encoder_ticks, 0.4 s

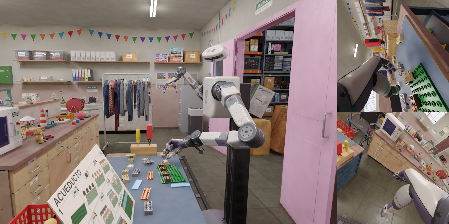R joints -44 73 89 122 92 -98 15, 340 -477 451, 0 0 -100, 100 0 0, 96, tips 15 -12 123, 21 106 124, 4 106 125, -13 107 122, -28 104 102. L joints -13 57 -37 129 -22 -27 1, 409 189 89, 77 16 -61, -28 95 -10, 42, tips 15 -18 124, 24 -75 125, 6 -75 126, -10 -40 66, -21 -39 60. Torso joints 800. Base. Camera 491 1399 522, -7 -99 -13, -100 7 0
1547,2878,3065,3438,3095,932,2222,96,15,-12,123,21,106,124,4,106,125,-13,107,122,-28,104,102,1903,2695,1622,3517,1796,1742,2059,42,15,-18,124,24,-75,125,6,-75,126,-10,-40,66,-21,-39,60,800,0,0,2048

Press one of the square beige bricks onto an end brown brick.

1547,2877,3065,3438,3095,932,2221,96,15,-12,123,21,106,124,4,106,125,-13,107,122,-28,104,102,1950,2735,1566,3489,1796,1801,1991,42,15,-19,125,23,-76,126,6,-75,126,-10,-40,66,-21,-39,60,800,0,0,2048
